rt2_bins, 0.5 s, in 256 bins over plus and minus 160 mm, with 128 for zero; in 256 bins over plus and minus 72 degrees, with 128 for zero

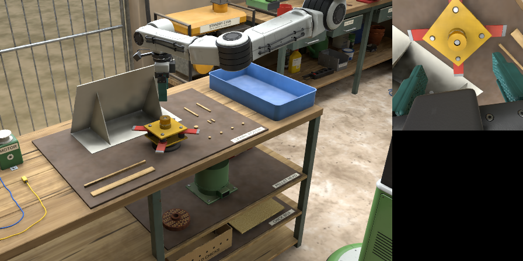R 681 399 235, 0 0 -100, -80 60 0, 94. Base. Camera -528 1188 903, 68 -53 -50, -62 -79 -1

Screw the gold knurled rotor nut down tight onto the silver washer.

1 128 128 128 128 128 128 0 128 128 128
